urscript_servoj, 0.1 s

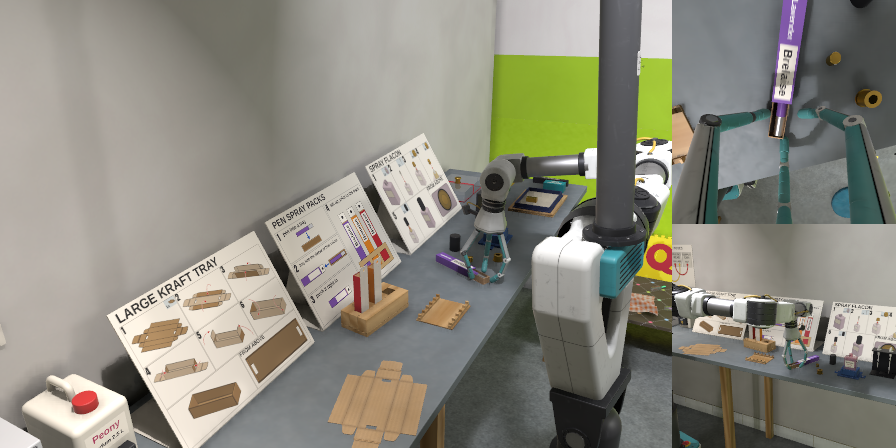R joints 105 87 -109 102 -94 75 -38, 460 -475 817, 10 -1 -99, -60 -80 -5, 48, tips 0 -30 200, 26 15 199, -26 16 199. Torso joints 284. Base. Camera -246 899 1621, 62 -68 -39, -76 -65 -5
servoj([1.8328, 1.5260, -1.8990, 1.7734, -1.6406, 1.3154, -0.6635])
rq_move(186)
set_thumb([0.000, -0.030, 0.200])
set_index([0.026, 0.015, 0.199])
set_middle([-0.026, 0.016, 0.199])
set_torso([0.284])
set_base([0.000, 0.000, 0.0000])

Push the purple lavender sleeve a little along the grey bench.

servoj([1.8739, 1.4852, -1.9567, 1.7239, -1.6247, 1.2965, -0.6752])
rq_move(185)
set_middle([-0.026, 0.015, 0.199])
set_torso([0.286])
set_base([0.000, 0.000, 0.0002])
